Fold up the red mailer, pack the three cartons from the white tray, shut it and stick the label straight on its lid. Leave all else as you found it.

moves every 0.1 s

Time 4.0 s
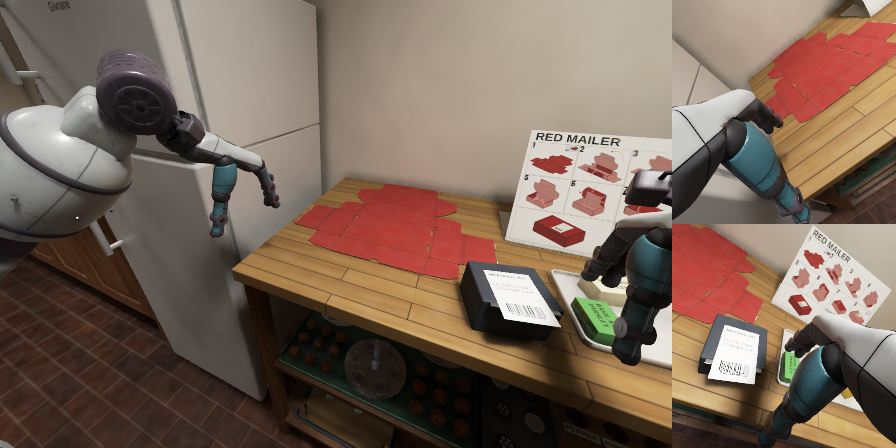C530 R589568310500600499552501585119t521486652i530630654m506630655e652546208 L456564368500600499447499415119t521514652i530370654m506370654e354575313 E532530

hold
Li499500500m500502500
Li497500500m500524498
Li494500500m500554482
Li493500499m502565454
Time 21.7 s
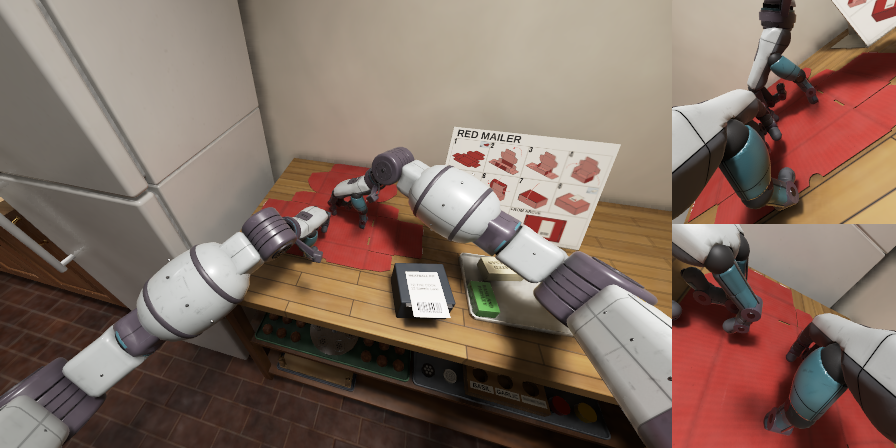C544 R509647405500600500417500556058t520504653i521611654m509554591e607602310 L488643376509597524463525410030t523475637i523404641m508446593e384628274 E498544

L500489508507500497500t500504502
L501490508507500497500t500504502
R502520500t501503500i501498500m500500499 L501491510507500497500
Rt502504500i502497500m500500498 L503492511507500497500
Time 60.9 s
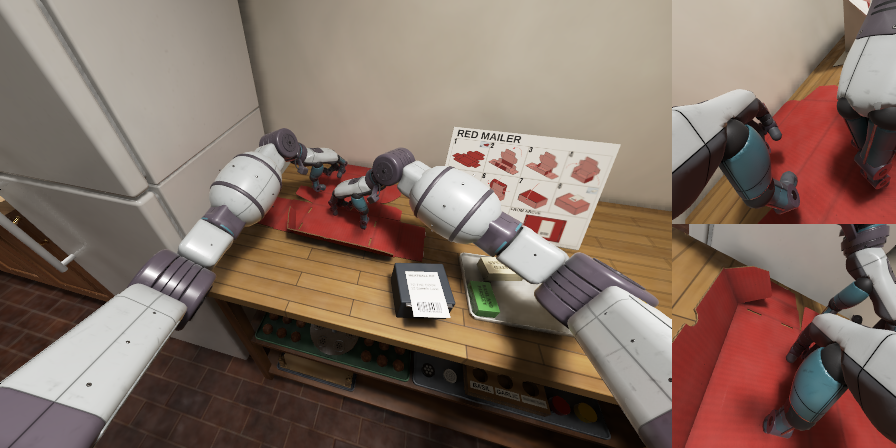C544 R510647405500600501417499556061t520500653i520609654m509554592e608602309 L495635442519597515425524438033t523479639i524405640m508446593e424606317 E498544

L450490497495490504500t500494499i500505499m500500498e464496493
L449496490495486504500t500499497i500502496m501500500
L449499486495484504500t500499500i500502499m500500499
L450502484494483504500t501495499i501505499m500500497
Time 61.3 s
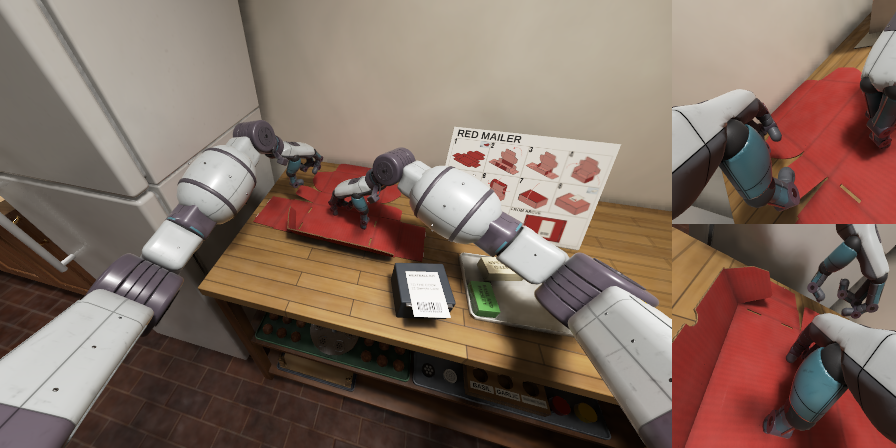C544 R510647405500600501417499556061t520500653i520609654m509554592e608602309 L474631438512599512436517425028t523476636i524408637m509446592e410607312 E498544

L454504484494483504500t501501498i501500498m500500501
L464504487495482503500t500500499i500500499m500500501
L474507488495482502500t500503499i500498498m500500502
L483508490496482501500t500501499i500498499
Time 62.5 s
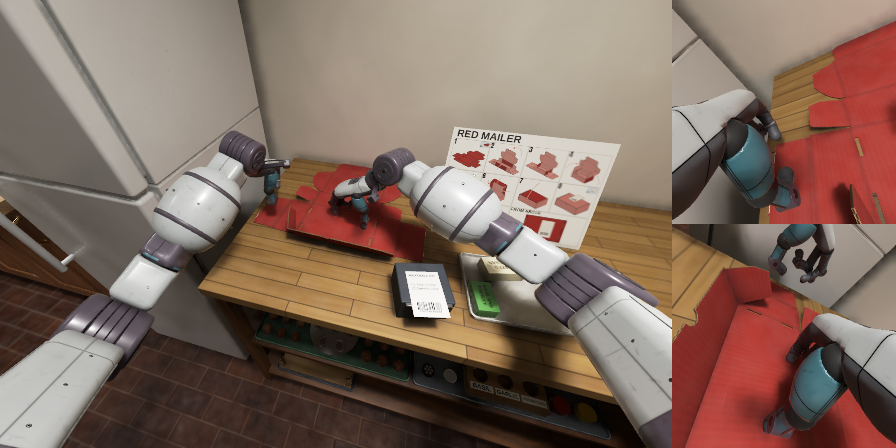C544 R510647405500600501417499556061t520500653i520609654m509554592e608602309 L451636421504600501508500400028t524476634i525408635m508446593e399617298 E498544

L494510492496481501500
L494509492496481500500e506504500
L493510492496481500500
L492513492496481501500
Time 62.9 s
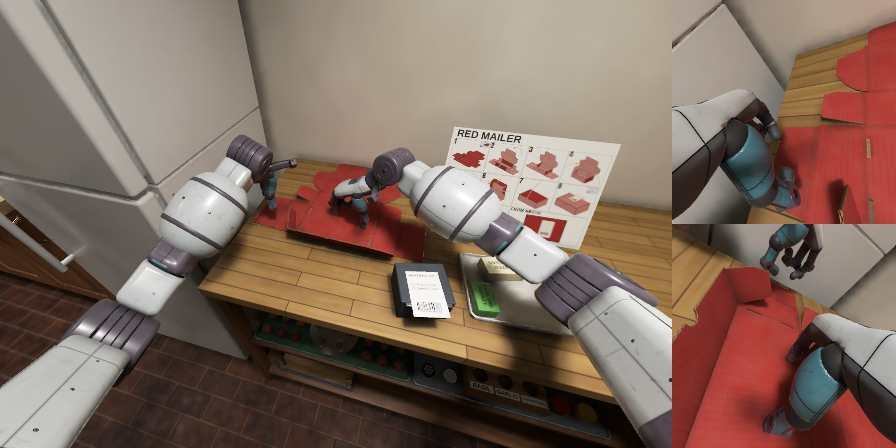C544 R510647405500600501417499556061t520500653i520609654m509554592e608602309 L448639417504600498534496406028t524476634i525408635m508446593e401620297 E498544

L493518493496483501500
L496526496497488501500
L498528499498494501500
L499520501
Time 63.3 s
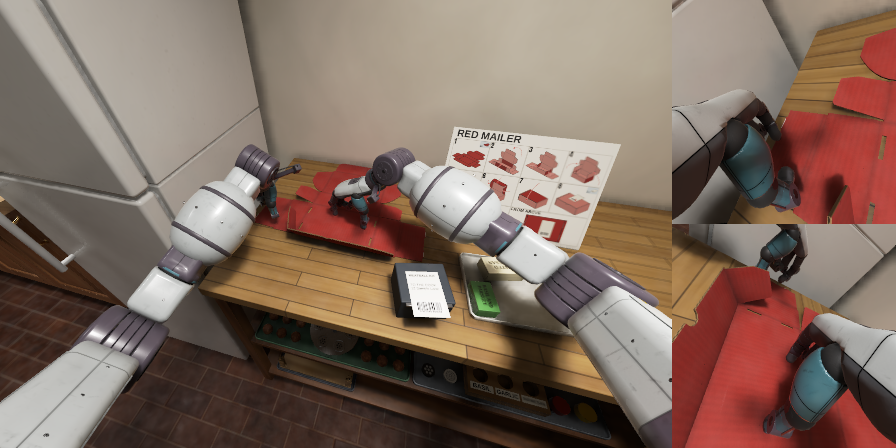C544 R510647405500600501417499556061t520500653i520609654m509554592e608602309 L446647414504600495550493414028t524476634i525408635m508446593e405623296 E498544

hold
L500504502500500500500
hold
L501503503t500502501i499499501
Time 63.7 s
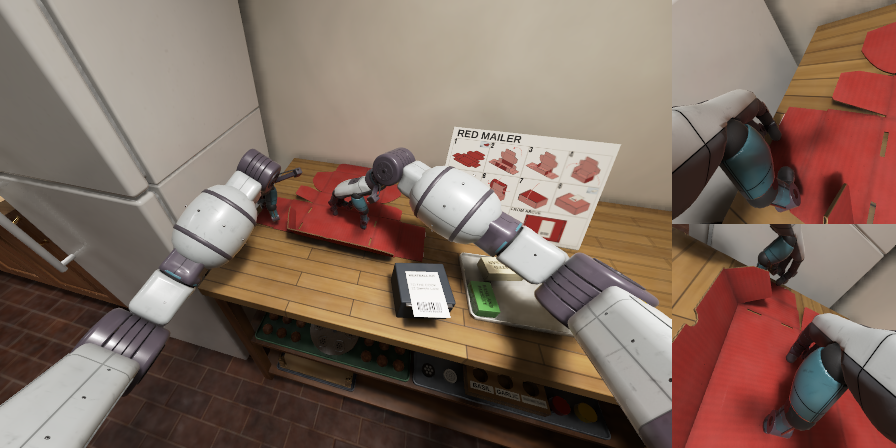C544 R510647405500600501417499556061t520500653i520609654m509554592e608602309 L446649414504600495550494414028t524476634i525408635m508446593e405624295 E498544

L502492505500503500500t499504506i498496506
L503478508501508500500t497504506
L505475512503513500500
L506485515504517500500
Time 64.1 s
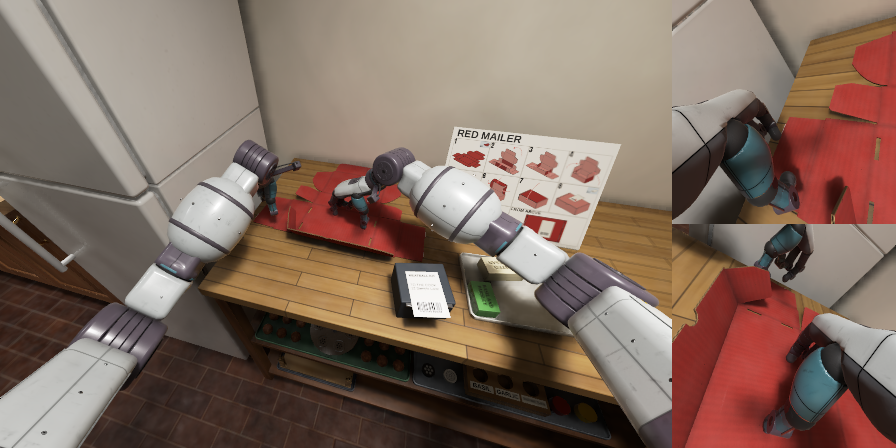C544 R510647405500600501417499556061t520500653i520609654m509554592e608602309 L447641416504600497542496409035t521480640i523403641m508446593e403621297 E498544

L507496516504519501500e489492501
L507499517505519501500t501500500
L508499517505519500500t502500500
L508500517505519499500
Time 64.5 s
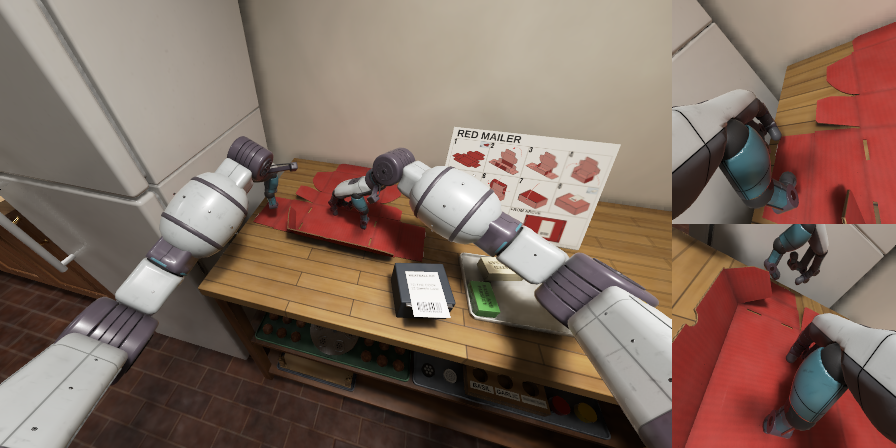C544 R510647405500600501417499556061t520500653i520609654m509554592e608602309 L450639422502600502517502401034t522480640i523403641m508446593e400618298 E498544

L507499517505520499500
L507500517505520500500
L507501517505519500500
L508501518505519499500
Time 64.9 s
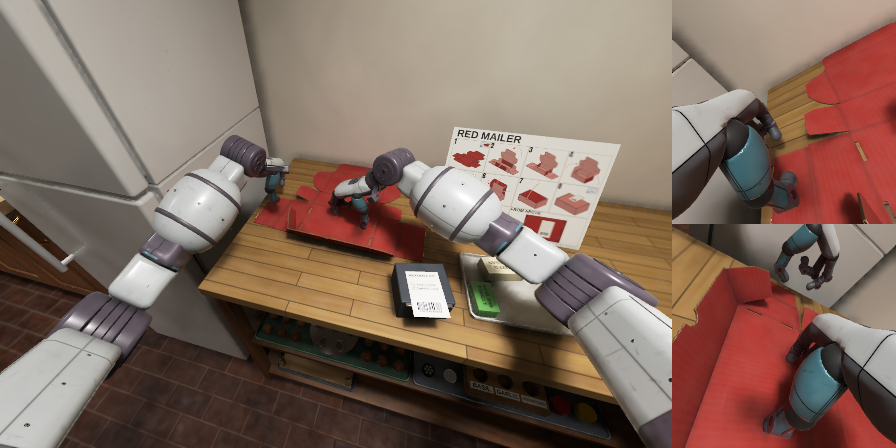C544 R510647405500600501417499556061t520500653i520609654m509554592e608602309 L453637428502600509490509401034t523480640i523403641m508446593e398616299 E498544

L509502519505520498500
L509503520506520498500
L510506520506519497500
L510507521505519497500
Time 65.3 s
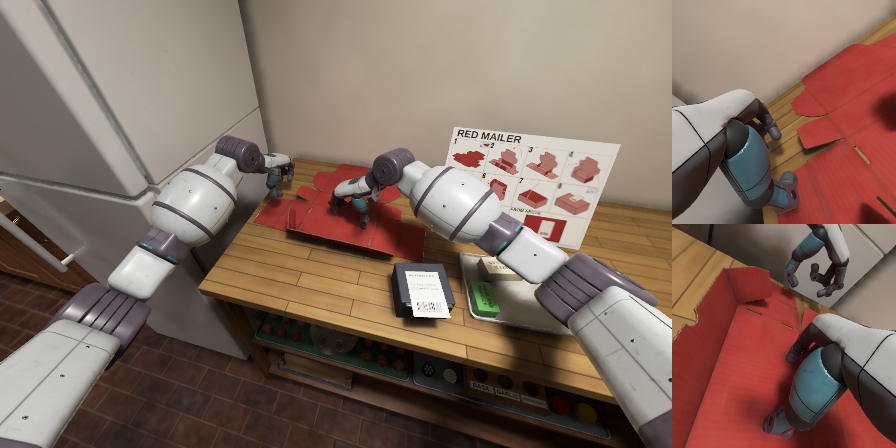C544 R510647405500600501417499556061t520500653i520609654m509554592e608602309 L457637435507599515464516408034t523480640i523403641m508446593e398613302 E498544

L511508523505519496500
L511509524505519496500
L511510524505519496500
L511509524505519496500
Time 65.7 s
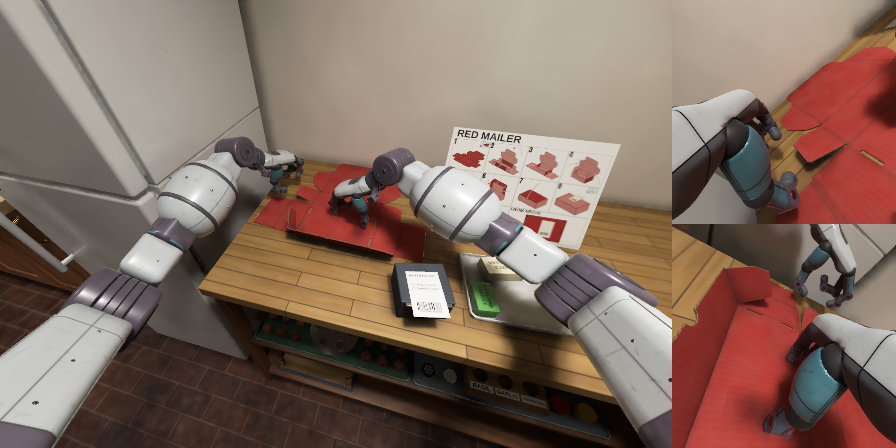C544 R510647405500600501417499556061t520500653i520609654m509554592e608602309 L461639442515597518444523420034t523480640i523403641m508446593e404608308 E498544

L512512523505518496500
L513516521505516496500
L516519513504511498500
L519519504502505499500
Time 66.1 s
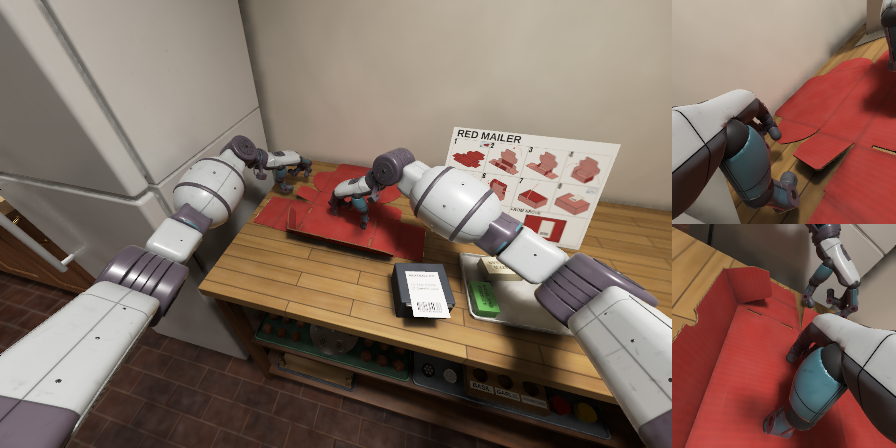C544 R510647405500600501417499556061t520500653i520609654m509554592e608602309 L468643450526595520428533439034t523480640i523403641m508446593e415603316 E498544

L520515497
L521508495
L521496496499500501500e499502498
L521486497
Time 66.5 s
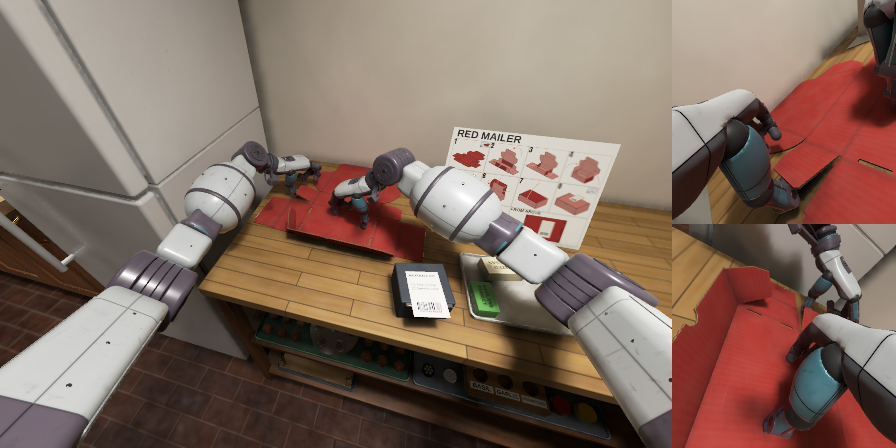C544 R510647405500600501417499556061t520500653i520609654m509554592e608602309 L477646447525595520427532440034t523480640i523403641m508446593e417606315 E498544

L523479496498500501500
L529479494498500502500
L535484492498500502500
L539493491498500502500
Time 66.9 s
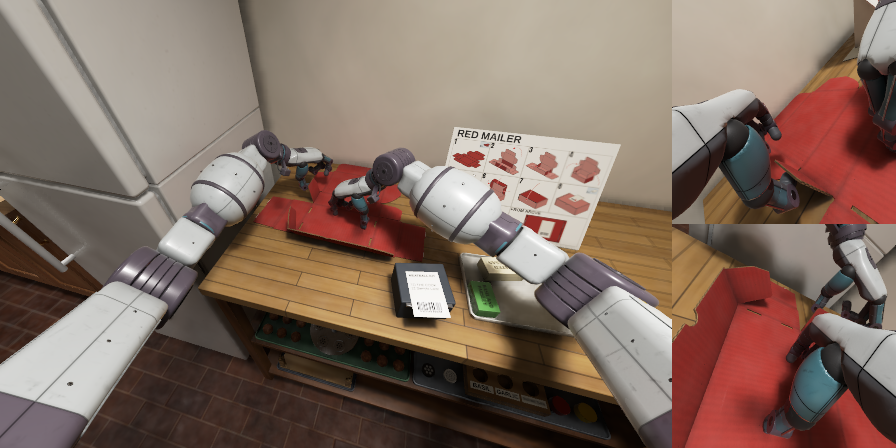C544 R510647405500600501417499556061t520500653i520609654m509554592e608602309 L487637444523596519426529439035t523480640i523403641m508446593e418605316 E498544

L540507491497500502500t501500500
L539517491
L527518495
L512511499t501500499
